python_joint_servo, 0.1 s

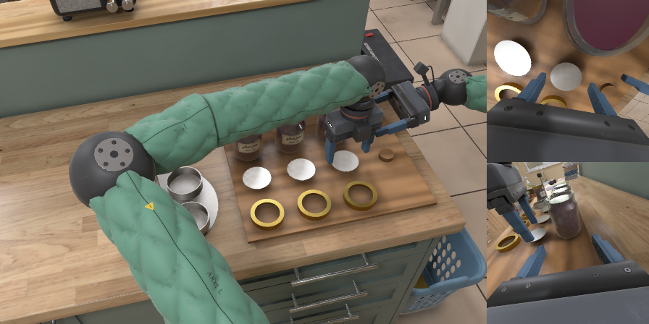R joints 91 47 -94 97 -18 42 -80, 818 -55 46, -3 97 -25, 100 3 0, 90. L joints 116 32 -108 107 110 -81 79, 718 42 53, 0 1 -100, 16 -99 -1, 81. Torso joints 498. Camera 81 366 811, 65 -9 -75, -18 -98 -5
right.servo_j([1.588, 0.823, -1.649, 1.699, -0.309, 0.734, -1.392])
right.gripper.move(0.090)
left.servo_j([2.024, 0.551, -1.883, 1.865, 1.914, -1.408, 1.387])
left.gripper.move(0.081)
torso.move(0.498)

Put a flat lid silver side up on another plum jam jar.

left.servo_j([2.023, 0.556, -1.883, 1.866, 1.913, -1.409, 1.383])
